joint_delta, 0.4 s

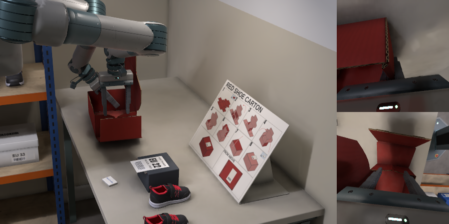R joints 76 4 -109 86 77 -69 17, 539 74 112, 0 1 -100, -94 34 0, 80. L joints 78 -18 136 93 151 63 46, 658 288 35, 58 -21 -79, 34 94 0, 9. Torso joints 890. Base. Camera -313 -1428 898, 54 73 -42, 81 -58 3

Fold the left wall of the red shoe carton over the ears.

R493497497489501503492501 L479510502467506489502499 T499 B500500500
